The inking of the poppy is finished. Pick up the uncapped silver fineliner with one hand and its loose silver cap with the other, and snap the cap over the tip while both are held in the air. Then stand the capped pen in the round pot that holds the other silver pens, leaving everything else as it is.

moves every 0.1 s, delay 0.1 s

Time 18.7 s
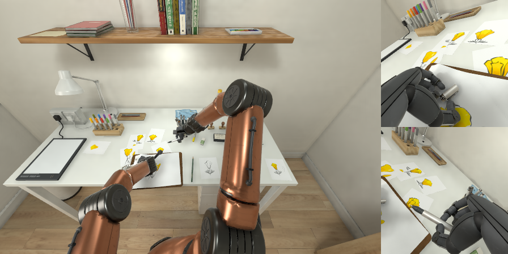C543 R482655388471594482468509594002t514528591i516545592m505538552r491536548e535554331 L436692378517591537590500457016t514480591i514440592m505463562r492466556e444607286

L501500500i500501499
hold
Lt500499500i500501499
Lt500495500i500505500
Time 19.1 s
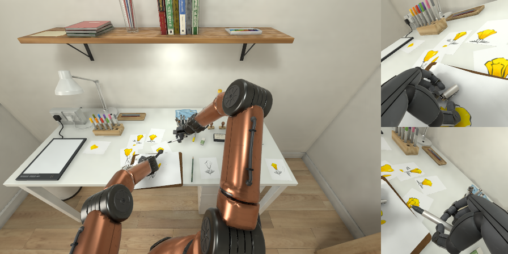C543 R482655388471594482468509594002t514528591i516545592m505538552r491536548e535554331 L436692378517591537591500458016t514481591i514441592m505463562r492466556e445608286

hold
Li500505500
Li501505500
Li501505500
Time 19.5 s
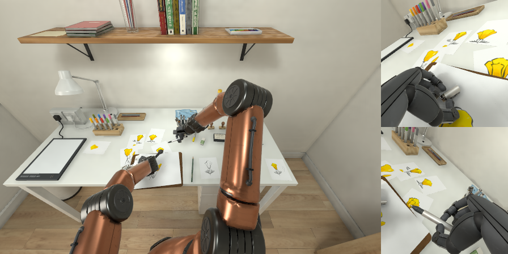C543 R482655388471594482468509594002t514528591i516545592m505538552r491536548e535554331 L436692378517591537591500458009t514476591i514446592m505463562r492466556e445608286

Lt501498500i501505500
Lt500497500i500506500
Lt500496500i500506500
Li501506499
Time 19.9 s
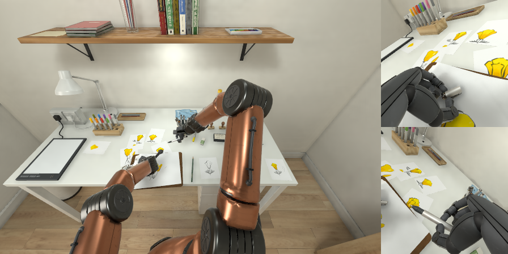C543 R482655388471594482468509594002t514528591i516545592m505538552r491536548e535554331 L436692378517591537591500458004t514474591i515451593m505463562r492466556e445608286

Lt500501499i500502499
Lt501498498i501504498m500500499r500500499
Lt501494497i501506497m500500497r500500497
Lt501492497i502507496
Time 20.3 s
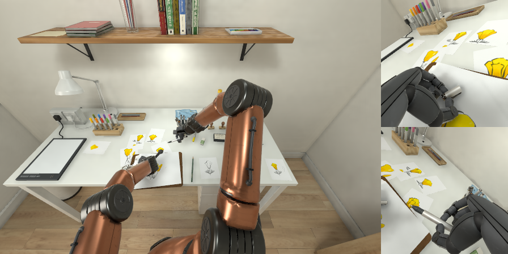C543 R482655388471594482468509594002t514528591i516545592m505538552r491536548e535554331 L436692378517591537591500458003t515474591i516453592m505463562r492466555e445608286

Lm500500497
Li501507497m500500497r500500498
Lr500500498
Lm500500497r500500498
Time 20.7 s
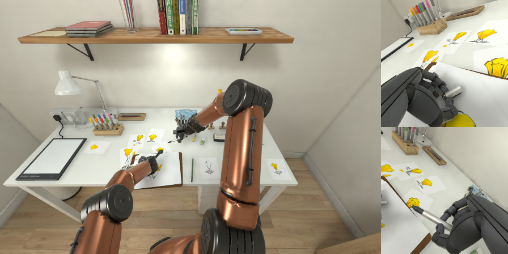C543 R482655388471594482468509594002t514528591i516545592m505538552r491536548e535554331 L436692378517591537591500458002t515474591i517455591m505463557r492466552e445608286

L500499500
L500494500t500491496m500500498r500500498
L500488499501501501500i500507497m500500498
L502482499503503503500
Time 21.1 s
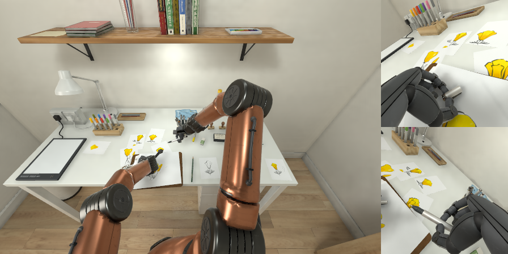C543 R482655388471594482468509594002t514528591i516545592m505538552r491536548e535554331 L436690378517591538590501457002t514474591i516455592m505463555r492466550e444605286

L503478498507506506500m500499498r500499498
L504473497510508508500
L504471496511510509500
L505471496511511509500
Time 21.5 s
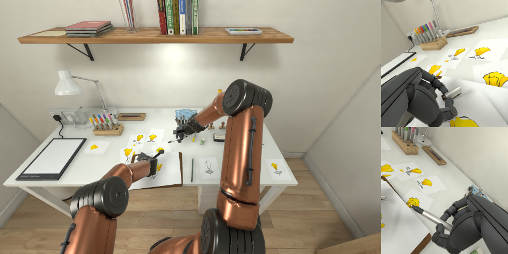C543 R482655388471594482468509594002t514528591i516545592m505538552r491536548e535554331 L438680378512588546585514450003t514474592i516455592m505462553r492465548e445596286

L506473497512511509500r500499499
L508476499512511509500
R499500499499502500500 L509479500512511509500
R498500498499503500500 L509481500512511509500
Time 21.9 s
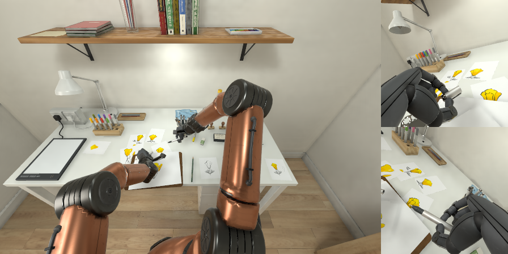C543 R481655388471594481469509595002t514528591i516545592m505538552r491536548e535554331 L441668377509579560571537440003t514474592i516455592m505462553r492464547e443585284

R497499498499503499500 L509482500512511510500
R498499498499503499500 L509483500512511510500
R498499498499503500500 L509483500512511509500
R498500498499503500500 L508483500512511509500
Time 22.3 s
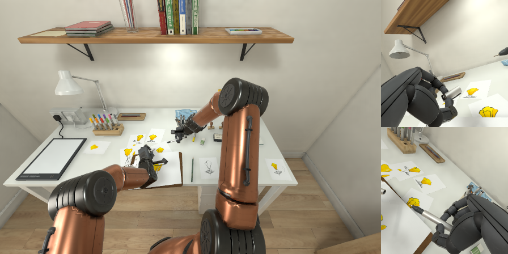C543 R480655387471594481473511596002t514528591i516545592m505538552r491536548e532553331 L445660378509569572554557438003t514474592i516455592m505462553r492464547e441584284

R498500498499503499500 L509483500512510509500
R498499498 L510485501512510509500
R498499498500502500500 L513489502512510509500
R499500499500502500500 L514494503510508508500
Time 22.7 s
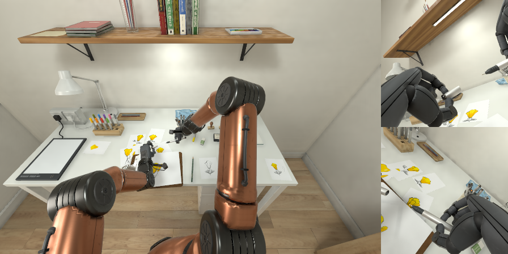C543 R480655387471594481477512597002t514528591i516545592m505538552r491536548e530552331 L449654379512557581536574443003t514474592i516455592m505462553r492464547e442586284

R499500499 L512499504507506505500
R499499499499501500500 L506499503
L502500500501501501500
R500499500500500500500
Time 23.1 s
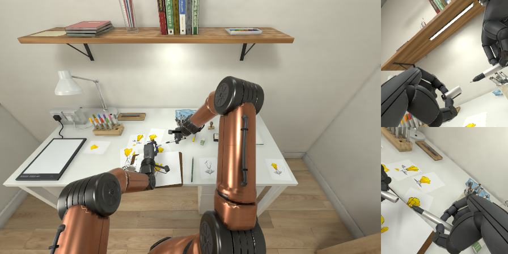C543 R479655386470594481479513597002t514528591i516545592m505538552r491536548e529551330 L453653380514552584529579446003t514474592i516455592m505462553r492464547e443589285

hold
R499500499
R494499497500498499500 L500499500500502500500
R489499494500496498500 L499499500499504501500
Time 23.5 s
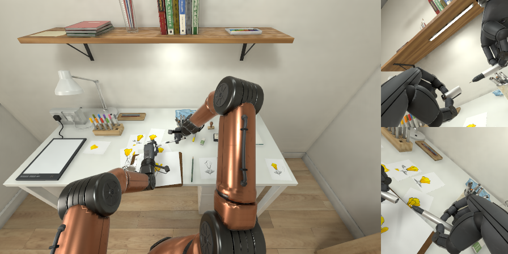C543 R479655386471594481478513597002t514528591i516545592m505538552r491536548e529551330 L453653380514552584528579446003t514474592i516455592m505462553r492464547e443589285

R489499494501497499500
R491500496
R493500497500500500500 L501500500
R493500497
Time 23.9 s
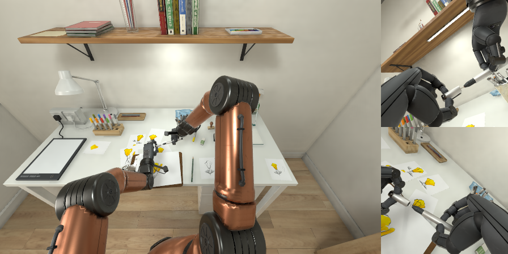C543 R474655384472594481475512596002t514528591i516545592m505538552r491536548e526551330 L453653380516553583526579444003t514474592i516455592m505462553r492464547e442588285

hold
R499499499
hold
hold
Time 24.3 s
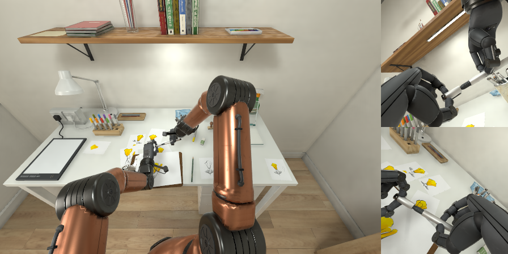C543 R473655383473594481475513596002t514528591i516545592m505538552r491536548e524551330 L453653380516553583526579444003t514474592i516455592m505462553r492464547e442588285

R498499499500501499500t502509495i502492496m500500501 L500499500500500501500t502489494i502508495
R497499498501501499500t502515492i502487492 L500499500500499502500t503484491i503513491m500500501r500500501
R497499498501501499500t503518489i502484489 Lt503480488i504516488
Ri500484488 Li504515489
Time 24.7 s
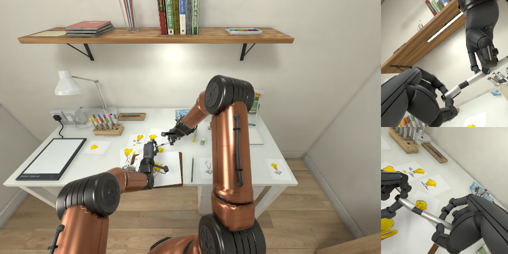C543 R472655383473595482476512596001t514528591i517545592m505538553r491536548e522550329 L453653380515554583525579444002t514474592i516456590m505462553r492464548e443588285

R497499499t503519489i502483488r500501499 Li503515491m500500499r500500499
R495499498
R493500497
R492500496
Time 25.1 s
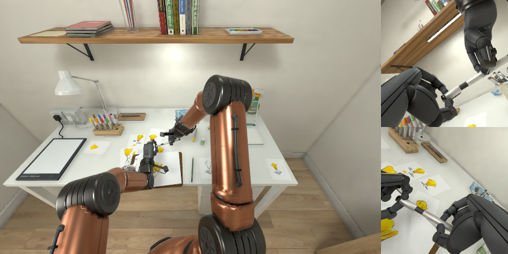C543 R471655383474595482477512597000t513528591i516545592m505538553r491537547e521550329 L452653380514554583525579445002t513474592i516456591m505462552r492464547e443588285

R491500496
R490499496
R489499495
R488500494
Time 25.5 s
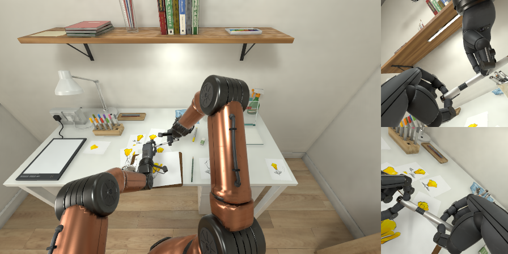C543 R469655382474595482478512597000t512529591i516545592m505538553r491537547e519549329 L451653380514553583525579445001t511473591i516456591m505462552r492464547e442588285

R489500494
R490500495
R490500495 Lt507480488
R490500495
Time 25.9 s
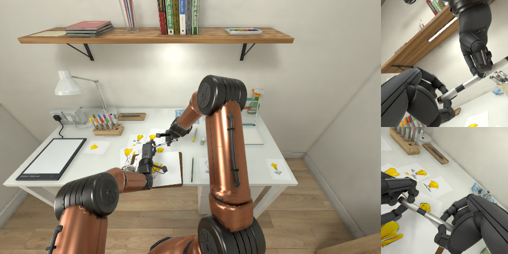C543 R467655381474595482477512597000t511529590i516545592m505538553r491537547e517549329 L451653380514553583525579445000t510473591i516457590m505462552r492464547e442588285

hold
Rt508518489m500500499 Lt508480488i503513493
hold
hold
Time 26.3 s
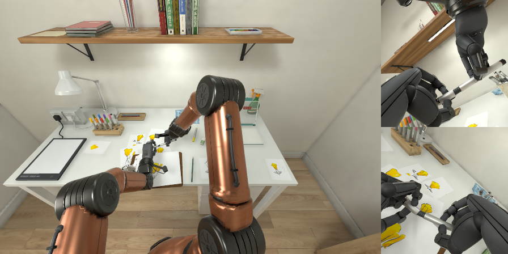C543 R466655381474595482477512597000t511529590i516545592m505538553r491537547e517549329 L452653380515554583525579445000t513469590i516459591m505462552r492464547e442588285

R500500499 Lt505483489i503514490
R503500499 Lt505483490
R506500501
R507500502
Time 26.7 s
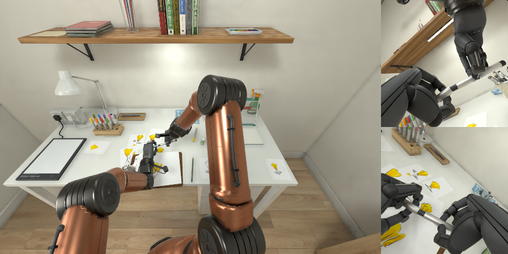C543 R468655381473595482477512596000t512529591i516544592m505538552r491537547e518549329 L452653380514554583525579444000t514469590i516459591m505462551r492464547e443588285

R507500502
R506500502 L500499499
hold
R503500502
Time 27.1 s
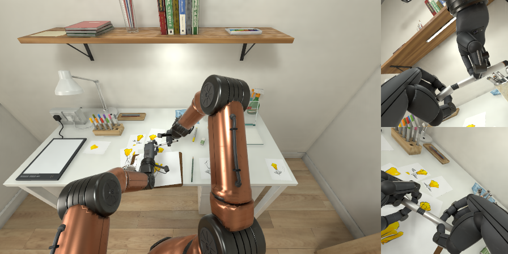C543 R469655381473595481476512596000t513528591i516544592m505538552r491537547e520549329 L453653380515554583525579444000t515469590i516459592m505462551r492464547e443588285

hold
Li503515488
R503500502500500500500 L498499499500500500500
R502501501499500502500 L498498498498498505500
R501502501498501504500 L499497498496497509500
R502502500498501504500t506519488i503484488 L501497498496496511500
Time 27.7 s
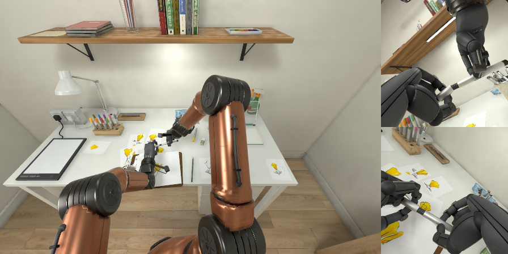C543 R469655381472594480476513596000t513528591i516544592m505538552r491537547e522551330 L453653380510556582522579443000t515469590i516459592m505462551r492464547e445586285

R501502500498500504500 L501498498495496512500
R500503499498500505500 L501498499495496512500
R500502500498500505500 L500498499495496512500
R500502500497500505500 L501498499495496512500
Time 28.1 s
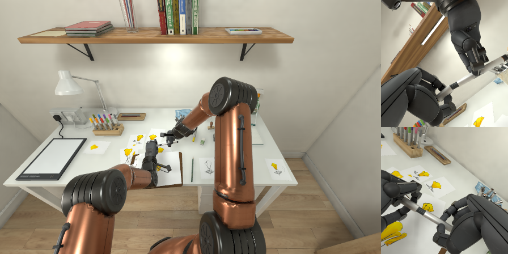C543 R469656381465591478475514596000t513529591i516544592m505538552r491537547e528554332 L453653380495562578512578439000t515469590i516459592m505462552r492464547e451582285

R500502500498500505500 L501497499496496512500t503484490i504515487
R500501500499501503500
L501499499499499502500
hold
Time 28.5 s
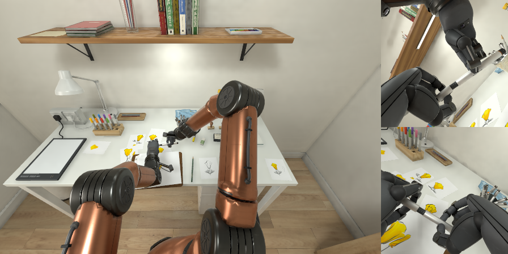C543 R468656381461589476474515596000t513528591i516544592m505538552r491537547e532556333 L452652379484564575505576435000t515469590i516459592m505462552r492464547e454580284

hold
Lt502488494i503512491
Lt501496498i501504497
Lt500501500i500499500
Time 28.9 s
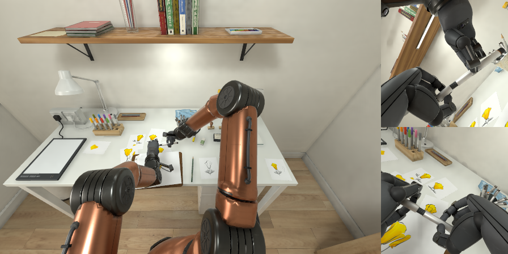C543 R469656381461589476474515596000t513528591i516544592m505538552r491537547e532556333 L453652379483565574505576435000t515469590i516459592m505462552r492464547e454580284

Lt500503500i499498501
Rt507519488 Lt500505500i499496500
Lt499513500i498483498m500501504r500501504
Lt499513501i498482497m500501505
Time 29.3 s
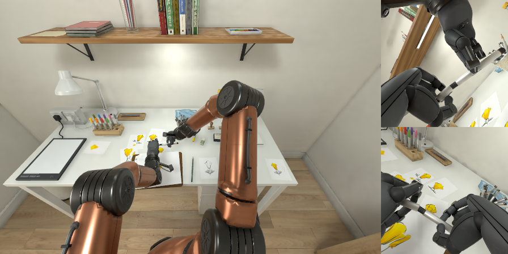C543 R469656381461589476475515596000t514528591i516544592m505538552r491537547e532556333 L453652379483565574505576435003t515473590i515454593m505462552r492464547e454580284

Lt499505500i498485497m500501508r500501504
Rt504518489 Lt500498500i500497500r500501505
Li500503501m500500505
Lr500500503
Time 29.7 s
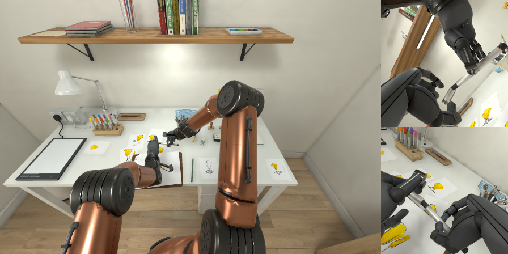C543 R469656381461589476475515596000t518528590i516545592m505538552r491537547e532556333 L453652379484565575505576435017t514480591i514438591m505464560r492466553e454580284

Lr500500502
Li500502500
Rt501518490 L499499498i500501500
L499497496
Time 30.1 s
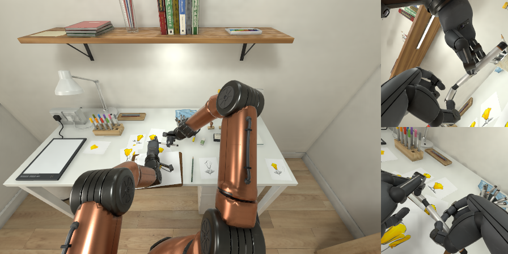C543 R469656381461589476475515596000t519528590i516545592m505538552r491537547e532556333 L453652379484565575505576435014t515479591i514442591m505464562r492466555e454580284

L499496495
L500497495
L500499496
hold
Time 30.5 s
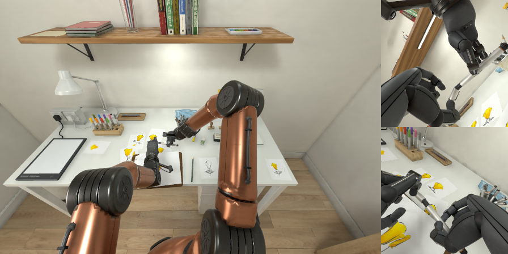C543 R469656381461589476475515596000t519529590i516545592m505538552r491537547e532556334 L452651377484565575505576435013t515479591i514442591m505464562r492466556e454578284

Rt500518490i504484487
hold
L499499500500501500500
R500500499500500501500 L498499501500504498500
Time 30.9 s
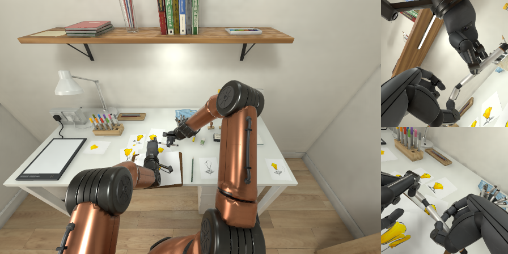C543 R469656381461589476475515596000t519529590i516545592m505538552r491537547e532556333 L452651377484565575505576435013t515479591i514442591m505464562r492466556e454578284

R500502499500500503500 L497500502501508496500
R500504499500500505500 L496500502502511494500
R500504500500500506500t499517491 L496500502501512493500
R500505500500500507500 L495499503501512493500
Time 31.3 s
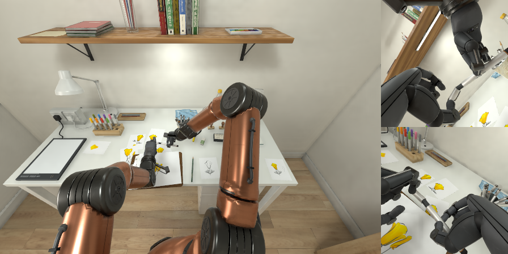C543 R468657381457587476474514596000t519529590i516545592m505538552r491537547e536559335 L452651378495564577502577436013t515479591i514442591m505464562r492466556e449579283

R500504500500500508500 L495500503502512493500
R500504500500500509500 L496501503502512493500
R500504500501500508500 L496500503501512494500
R500503500501500506500 L495500503501512494500
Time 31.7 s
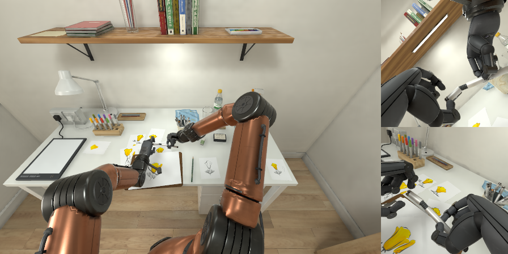C543 R468659381446581476472510596000t516529591i516545592m505538552r491537547e550571337 L450651379517562577498578438013t515479591i514442591m505464562r492466556e438584283

L495501502502512493500
R500500500500500502500 L496502503502511494500
L498502505501510495500
L501503506500506497500
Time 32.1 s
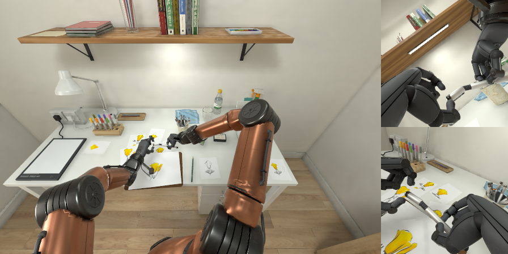C543 R468660381443579476472508596000t516528591i516545592m505538552r491537547e553575337 L449652381535558573495580440013t515479591i514442591m505464562r492466556e433591283

L503505507500502498500
L503505507
L503505505
L502502503
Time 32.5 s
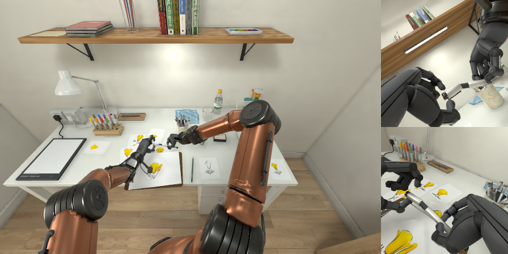C543 R468660381443578476472508596000t516528591i516545592m505538552r491537547e553575337 L450654384539557572495580440013t515479591i514442591m505464562r492466556e434595283

hold
hold
hold
L500499498500497502500
